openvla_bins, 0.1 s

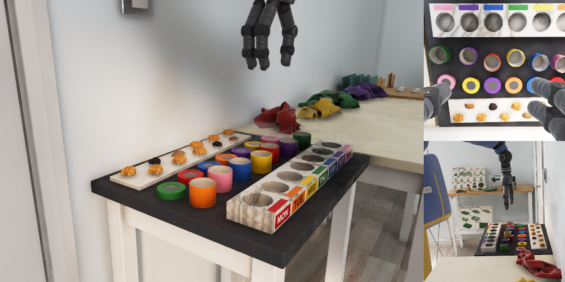R 129 -179 747, -1 96 28, -63 21 -74, 95, tips 0 -65 177, 15 53 178, -15 53 178. Camera 274, 1 -96 -28

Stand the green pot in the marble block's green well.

137 126 136 129 120 125 129 128 130 128 128 125 128 128 125 128
